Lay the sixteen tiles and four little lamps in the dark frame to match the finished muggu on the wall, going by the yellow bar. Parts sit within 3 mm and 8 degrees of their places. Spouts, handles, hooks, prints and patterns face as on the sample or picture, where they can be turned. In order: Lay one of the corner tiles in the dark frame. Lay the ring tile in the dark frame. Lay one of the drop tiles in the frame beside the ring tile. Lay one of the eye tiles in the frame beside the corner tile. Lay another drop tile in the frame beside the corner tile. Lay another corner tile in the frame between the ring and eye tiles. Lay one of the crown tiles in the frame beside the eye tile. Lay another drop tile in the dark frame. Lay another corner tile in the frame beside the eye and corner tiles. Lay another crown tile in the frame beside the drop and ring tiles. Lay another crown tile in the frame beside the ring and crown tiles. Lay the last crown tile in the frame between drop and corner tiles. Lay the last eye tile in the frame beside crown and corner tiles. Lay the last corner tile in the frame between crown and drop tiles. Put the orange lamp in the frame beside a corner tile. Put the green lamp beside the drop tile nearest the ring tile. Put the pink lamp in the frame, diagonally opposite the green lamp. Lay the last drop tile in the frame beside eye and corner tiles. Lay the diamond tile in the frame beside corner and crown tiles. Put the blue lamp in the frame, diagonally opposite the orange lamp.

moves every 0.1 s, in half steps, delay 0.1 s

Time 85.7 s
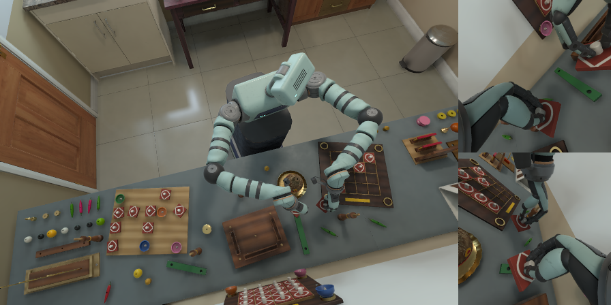C569 R571754280499600500592500461006t513530604i520549605m506548606e479718311 L605759287500600500477500597005t513469604i520450606m505453605e642709372

B504552537
B504546532
B504540527
B503533523
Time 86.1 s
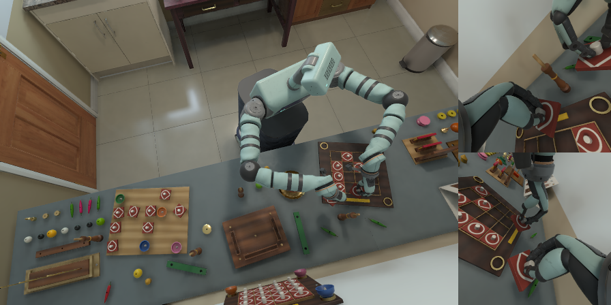C569 R607754292499600499595500470006t513530604i520549605m506548606e512718313 L640759302499600500467500594005t513469604i520450606m505453605e668709390

B502525518
B502517512
B501509506
hold
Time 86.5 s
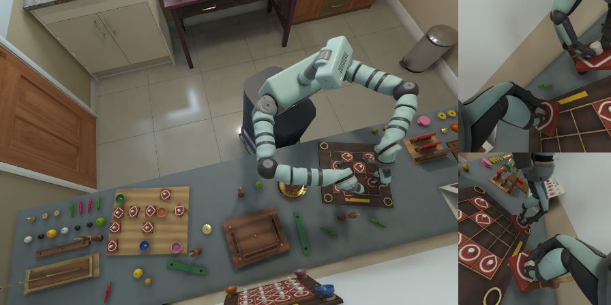C569 R621754297499600499597501474006t513530604i520549605m506548606e525718315 L654759309499600500463500593005t513469604i520450606m505453605e677709398

hold
hold
hold
hold
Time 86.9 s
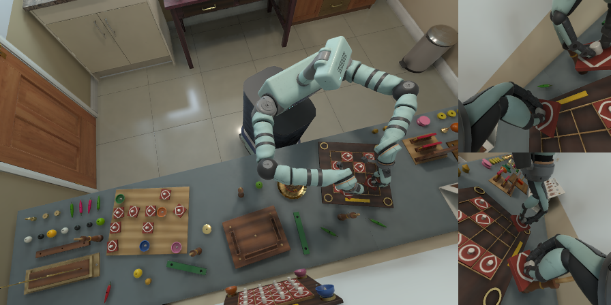C569 R620754297500600500597500474006t513530604i520549605m506548606e525718315 L653759308500600500463500593005t513469604i520450606m505453605e677709398

hold
hold
hold
R500502510500508500500 L509500505500496500500
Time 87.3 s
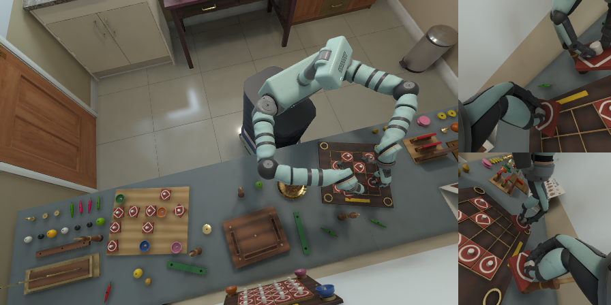C569 R620754297500600500597500474006t513530604i520549605m506548606e525718315 L653759308500600500463500593005t513469604i520450606m505453605e677709398

R501506520500516500500t501508498i499494498 L524504509498492500500
R505510532500524500500 L534508511498490500500
R506516540500530500500 L542512512498486498500
R509518545498534498500 L548514511498482498500
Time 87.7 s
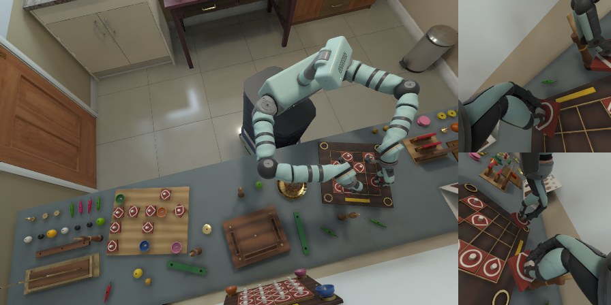C569 R621757303500600500591500458006t513530605i520549605m506548606e525716316 L660761310500600499456501590005t513469604i520450606m505453605e680711400

R511518547498534498500 L548518509498480500500
R518518550500534500500 L543520506498480500500
R522518553500534500500 L535520501496480499500
R529518556500536498500 L526524496496480499500
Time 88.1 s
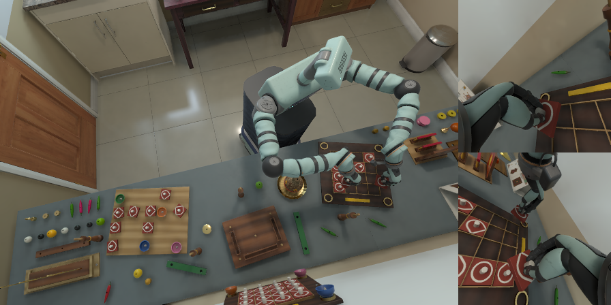C569 R625762313500600499577499436006t513530605i520549605m506548606e533713317 L670766310500600497443503582005t513469604i520450606m505453605e682713401

R533520558500536498500 L515528494498480500500
R537524561500534498500 L505530491498478500500
R539528561500534498500 L497532490496478499500
R541532559500536500500 L488532490496480499500
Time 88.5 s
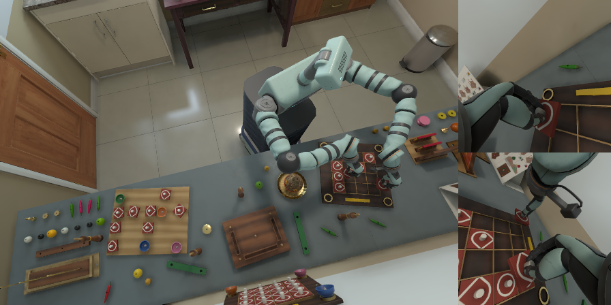C569 R633768326501600498557498418006t513530605i520549605m506548606e550711321 L672774308501600495430504572005t513469604i520450606m505453605e679716397

R541538557500536500500 L484532490496482501500
R533546546500534498500 L487530492498486500500
R525550533500530498500 L489528496
R513546518500518498500 L492522499500498498500
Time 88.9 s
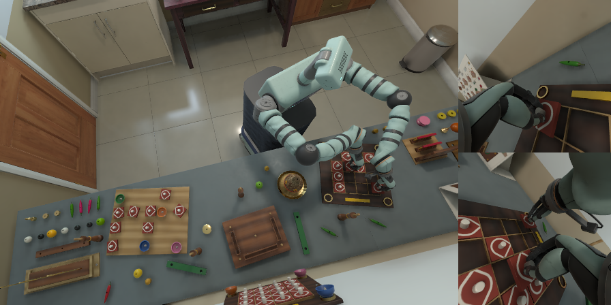C569 R641779335500600498534498406006t513530605i520549605m506548606e567712329 L669781306501600494424505564005t513469604i520450606m505453605e675720393

R503538508 L496516501
R498520502 L496508501
hold
hold
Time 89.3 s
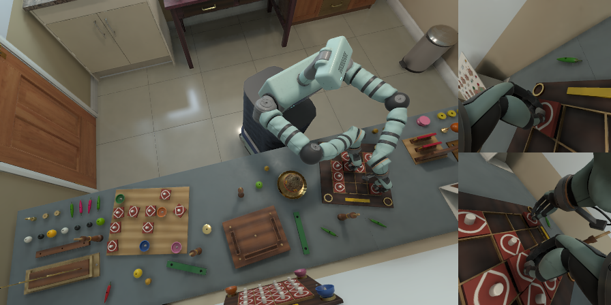C569 R642784336501600498532498405006t513530605i520549605m506548606e570716330 L669784305502600494423505564005t513469604i520450606m505453605e675722392

hold
hold
L498496502
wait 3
R498500500502496502500 L498498502498498500500
R496504501502494502500 L498502502
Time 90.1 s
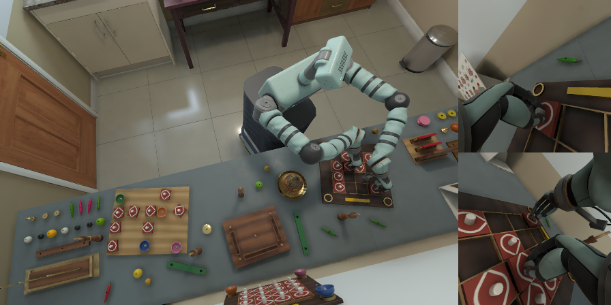C569 R642785336500600498533498406006t513530605i520549605m506548606e569716329 L669784306502600493423506563005t513469604i520450606m505453605e675722392

R496510501 L496508503e493506493
R498512502500498500500 L496512501e493506493
R498506502 L498506502
R498502500 L498500502
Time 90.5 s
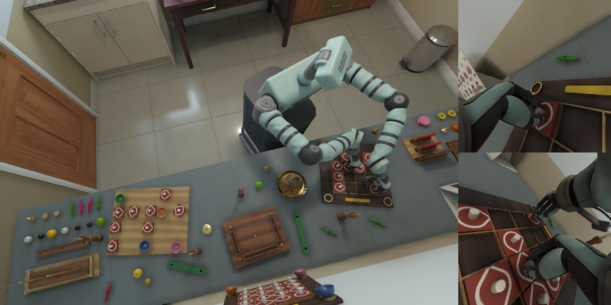C569 R642787336500600499535499406006t513530605i520549605m506548606e569718329 L669787306502600493423506563005t512469604i520449606m505453605e675722392

hold
L498498502
R498496502
hold
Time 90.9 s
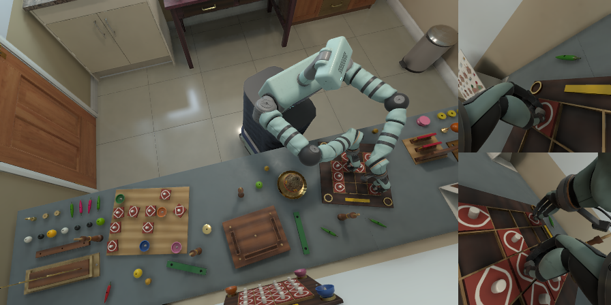C569 R642787336500600499535499406006t513530605i520549605m506548606e569718329 L669787306502600493423506563005t512469604i520449606m505453605e675723392

Rt500506498i499495498m500498499 Lt500496499i500504499m500502499
R498498502t500502500i500498500m500499500 Lt500499500i500501500m500501500
Rt500499500i500501500m500501500 L498498502t500501500i500499500m500499500
R496498503t500499500i500502500m500502500 Lt500501500i499498500m500498500
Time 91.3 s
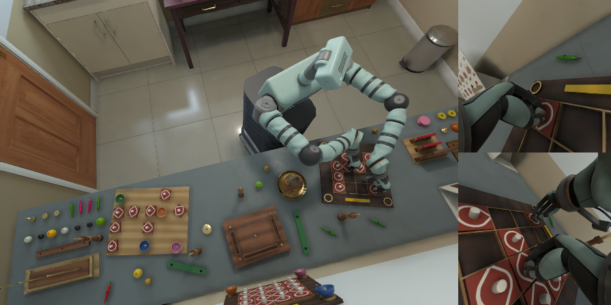C569 R642788336500600499535499406007t513529605i521549606m506548606e569718329 L669787306502600493423506563007t512470605i520449606m505452606e675723392

R496494503t500498500i500502500m500502500 Lt500502500i499498500m500498500
R498476500t500498500i500503500m500503500 Lt500502500i500497500m500497500
R495456497500496500500t500495500i500505500m500506500 Lt500505500i500495500m500493500
R483442484500488500500t500491500i500510500m500510500 Lt500510500i500492500m500489500
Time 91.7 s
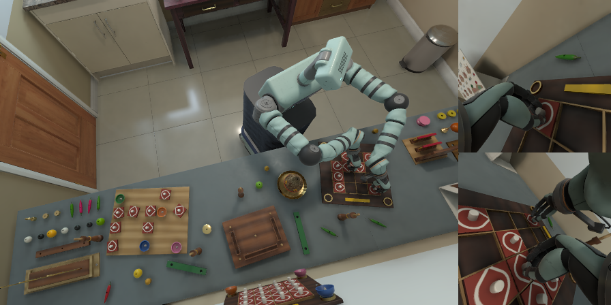C569 R641783336500600499536499407013t513526605i520553606m506552606e568715329 L669787306501600493423506563013t512473605i520445606m505449606e675723392

R467434467500478500500i500507500 L498492500
R454436450500472500500 L496474501i500497500
R446446437500470500500 L494450503500502500500
R443456432500470502500 L492426511504512501500
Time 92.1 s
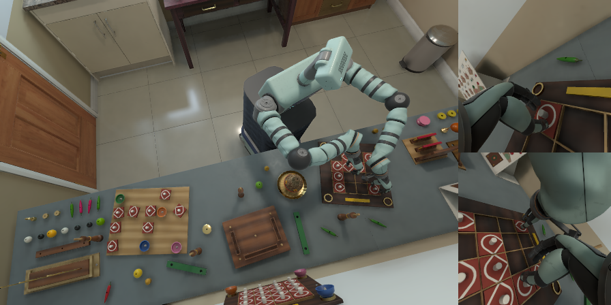C569 R633770325500600499553499415028t513519605i521560606m506560606e550711321 L669782306501600493423506564029t512481605i520440606m505440606e675720393

R445462431500468502500 L483414519506522501500
R449466433500468500500 L453426521508524501500
R456470434500470500500 L423444515508522501500
R461474439500472500500 L420462506506518501500
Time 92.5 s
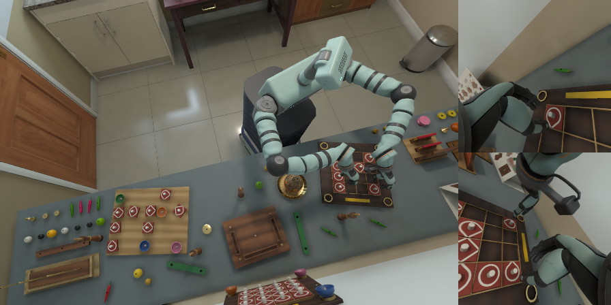C569 R622763310500600499572499430029t513519605i520560606m506560606e530714316 L659767309500600498435502576029t512481605i520440606m505440606e676711396

R468476446500474500500 L436476502504514501500
R478480459500478500500e472502500 L466488501
R486484474500484500500e484502500 L488494502
R492490489 L499496504
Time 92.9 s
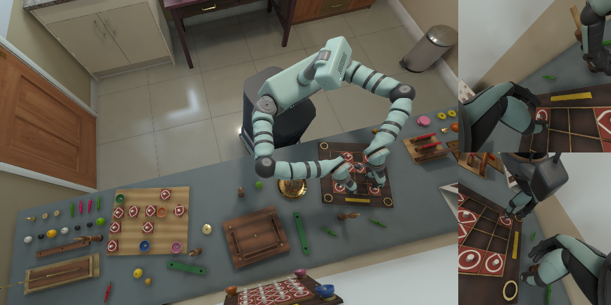C569 R616759300501600500582499443029t513519605i520560606m506560606e522714316 L650764309500600500440500580029t512481605i520440606m505440606e673709394

hold
hold
R500496502500498500500
hold
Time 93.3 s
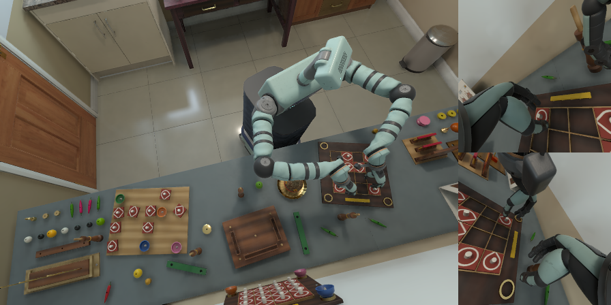C569 R616759300501600500583500444029t513519605i520560606m506560606e521715316 L650764309499600500440500580029t512481605i520440606m505440606e673709394

hold
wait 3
L503496504
hold
hold
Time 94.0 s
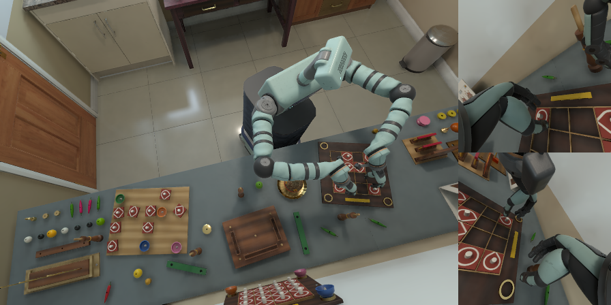C569 R616759300501600500583500444029t513519605i520560606m506560606e521715316 L650764309499600500440500580029t512481605i520440606m505440606e673709394

hold
B500498499
B500493495
B500486490
B499478484
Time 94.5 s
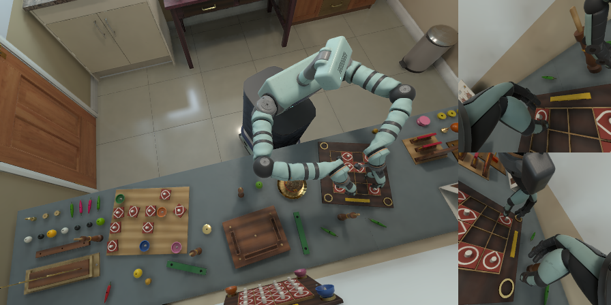C569 R613759299500600500583500444029t513519605i520560606m506560606e516715315 L648764308499600500440500580029t512481605i520440606m505440606e670709391

R492498499 B498470479
B498463474
B498457469
B498451464
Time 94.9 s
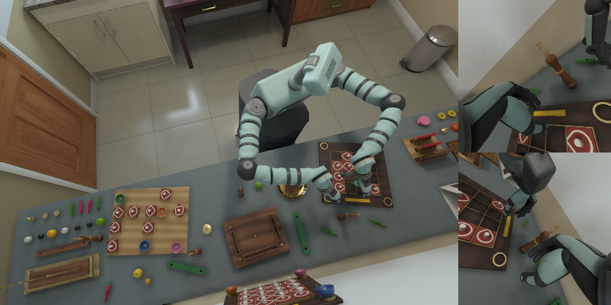C569 R589759289500600500578500438029t513519605i520560606m506560606e492715312 L625764295499600500446500584029t512481605i520440606m505440606e651709375

B497446461
B496441458
B496437455
B496434453
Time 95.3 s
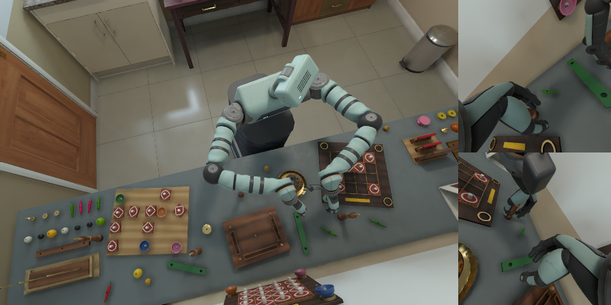C569 R547759275500600500570500429029t513519605i520560606m506560606e452715310 L583764277499600500457500590029t512481605i520440606m505440606e617709353

L496496503 B495432451
B495431450
B495430450
B495430450
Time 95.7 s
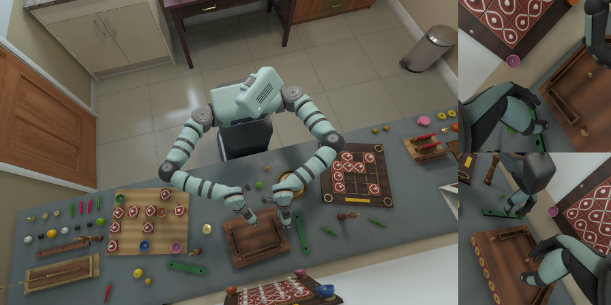C569 R494759266501600500558500419029t513519605i520560606m506560606e404715316 L529764263499600500471500596029t512481605i520440606m505440606e574709332

B495432450
B496434452
B496437454
B496440457
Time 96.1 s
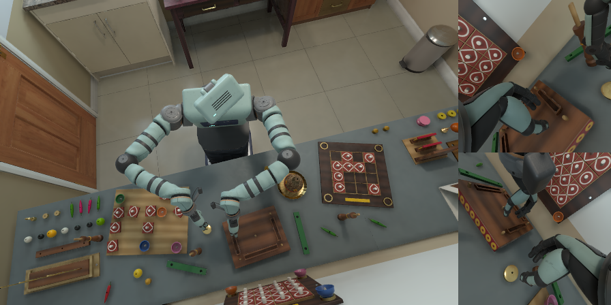C569 R440759265501600500546499411029t513519605i520560606m506560606e360715327 L474764257500600500486500599029t512481605i520440606m505440606e531709318

B497444460
B497449464
B497455468
B498462472
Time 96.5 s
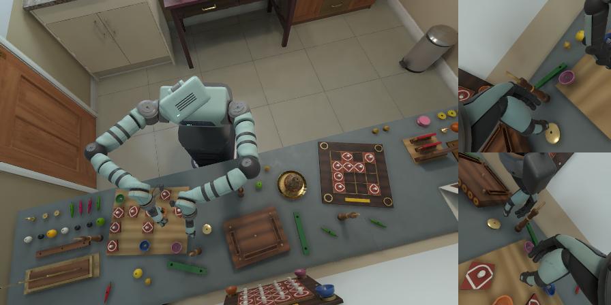C569 R397759271501600500535499406029t513519605i520560606m506560606e327715341 L430764258500600500498500600029t512481605i520440606m505440606e496709313

B499469477
B499476483
R504496501500500502500 B500483488
R504496501 B500491493
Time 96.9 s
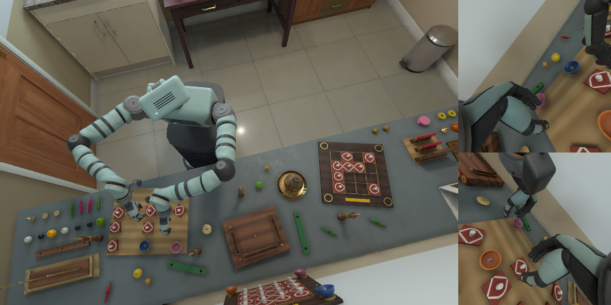C569 R375759276501600500529500404029t513519605i520560606m506560606e312715349 L407764261500600500504500600029t512481605i520440606m505440606e478709311

hold
hold
hold
hold
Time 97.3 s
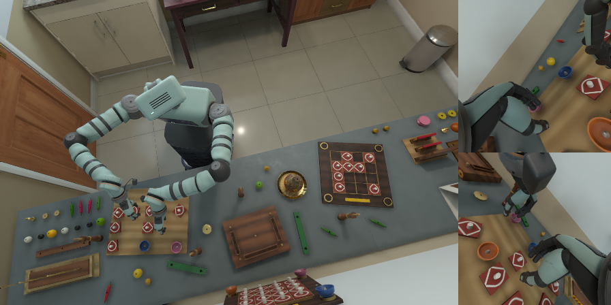C569 R373759276500600500528500404029t513519605i520560606m506560606e311715349 L405764261499600500505500600029t512481605i520440606m505440606e477709311

hold
R495508495500498500500 L499504518500504500500
R491522483500494500500 L501514536500506500500
R490536473500490500500 L499522551500508500500
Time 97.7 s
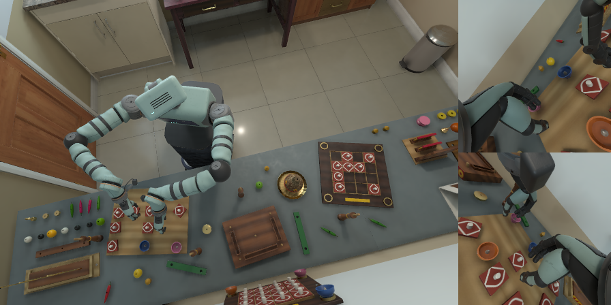C569 R372761275500600500529500404029t513519605i520560606m506560606e311717349 L405765264500600500507500600029t512481605i520440606m505440606e478709311

R488546463500488500500 L495526563500512500500
R493554456500486500500 L488530571500514500500
R505556455498484500500 L483534575500514500500
R518552457498486500500 L473534577502514500500
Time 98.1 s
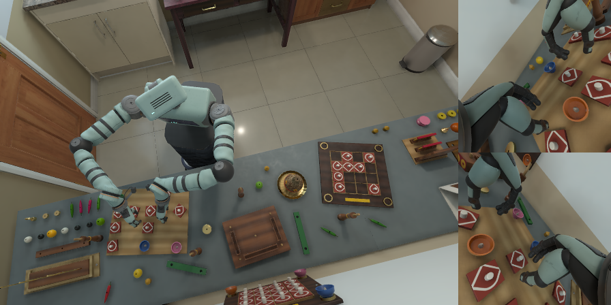C569 R370772266500600501538501408029t513519605i521560606m506560606e314726344 L403772277499600499516501599029t512481605i520440606m505440606e480710311

R524546460498488500500 L465532578502514500500
R520534469498492500500 L463528574500512498500
R511522480500494500500 L466526568500510498500
R503508493 L474520554500510500500
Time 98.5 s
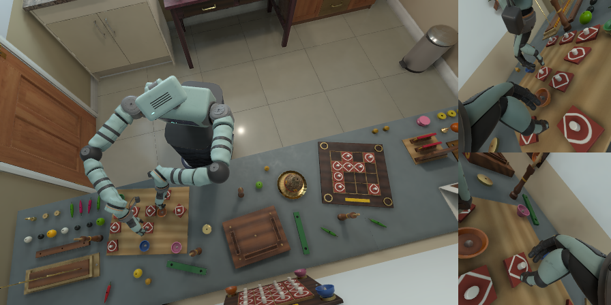C569 R374782258500600501546500411029t513519605i521560606m506560606e321732339 L395779294500600499525501597029t512481605i520440606m505440606e471712310

R502500500 L486514539
R502498502498500500500 L495506523502504500500
L499500508
hold
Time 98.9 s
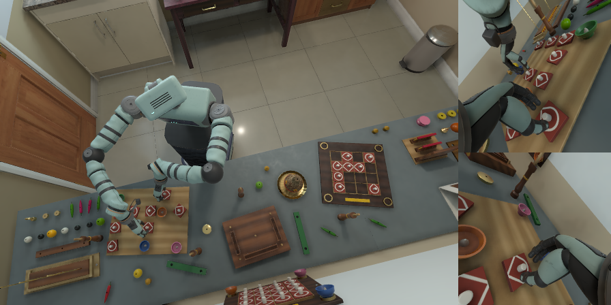C569 R374783257500600500547500412029t513519605i521560606m506560606e322733339 L392782301501600500530500595029t512481605i520440606m505440606e469713310

hold
hold
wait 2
R505508503t500508500i499494500m499494500 L504510499t501494500i500508500m500506500
R507520503 L506522499
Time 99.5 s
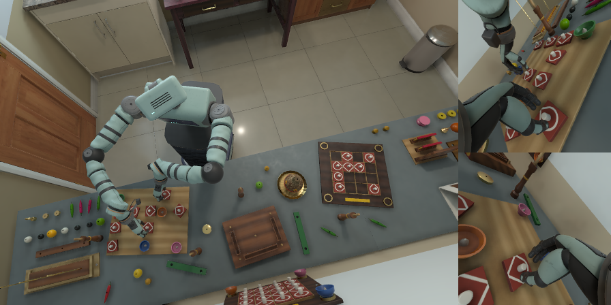C569 R374784257500600500547500412027t513520605i520559606m506559606e322733339 L393784300501600500530500595027t512481605i520441606m505441606e469714310

R504522501t500508499i500494499m500494499 L504522499t501494500i500508500m500506500
R500516502t500507499i500494499m500494499 L502518502t500495500i500508499m500506499
R501506504t500506500i500495500m500494500 Lt500495500i500508499m500506499
Rt500504500m500495500 L501500504t500495500i500507500m500506500
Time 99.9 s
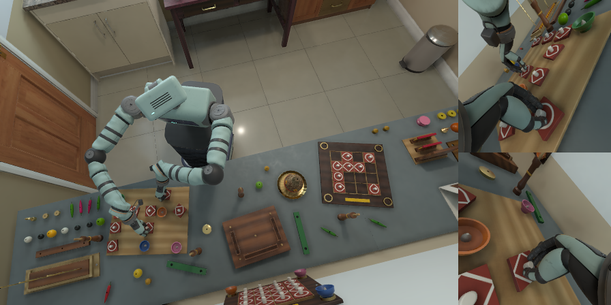C569 R374788257500600500547500412010t513529605i520551605m505551605e322736338 L393788300500600500530500595011t513474605i520452606m505449605e469717310

Rt500504500i500496500m500495500 Lt500499500i500503500m500505500
Rt500503499i500499499m500499499 L502498502i500500499m500505500
Rt500507498i499497499m500498499 Lm500505500
R502494502t501510497i499497499m500497498 L502494502t500495499i499504499m500501500
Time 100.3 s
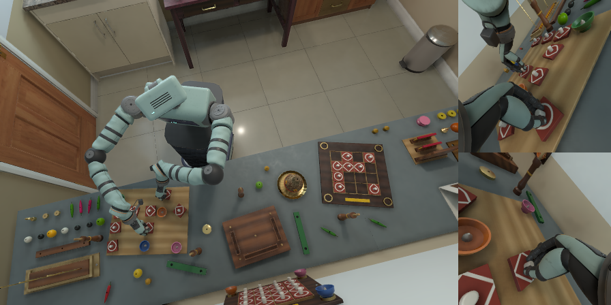C569 R374788257500600500547500412007t513530605i520550605m505550605e322736338 L393788300500600500530500595008t513474605i520453606m506454606e469717310

R502476502t501509497 L500472502t501491498i499507499m500501499
R501454504500502500500i499495498m500495498 L502446502
R503430504500510500500 L509418503500502502500m500503498
R509416505500518500500e509448495 L514400502500506502500
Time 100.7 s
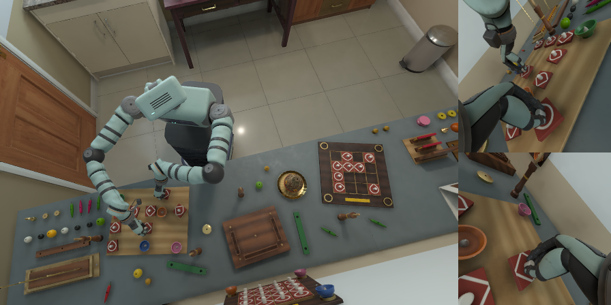C569 R374779257501600500544500410006t513531605i520550605m506549605e322731339 L393778300500600500530500595006t512472605i521454606m506453605e472711311

R521410505500526500500 L527394502500510500500t501492498
R531414505500530500500 L538394500500510500500t502491498i498506498
R543424506500532502500 L548398499500510500500t502490497
R546434507500530502500 L552402498500510500500i498507498m499503498
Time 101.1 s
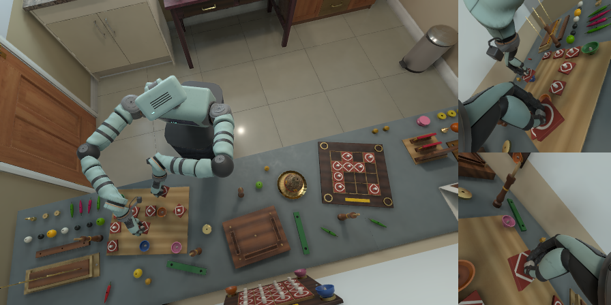C569 R380761257500600500523500403006t513531605i520550605m506549605e326718337 L401755300500600500538500593005t512472605i521454606m506454605e484699315

R539448506500524500500 L553406500500510500500t502490497
R527462506500516500500 L551412501500508500500m499504498
R513480504498508500500 L538428500500506500500
L526450500500506498500
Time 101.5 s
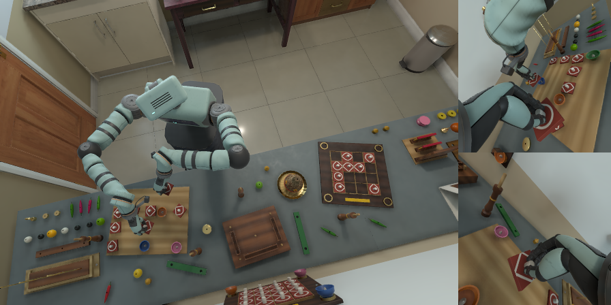C569 R387754258500600500510500401006t513531605i520550605m506549605e332712336 L412737299499600500544501590005t512472605i521454607m505454605e498692321

L512474500
hold
L500496502
R501496504
hold
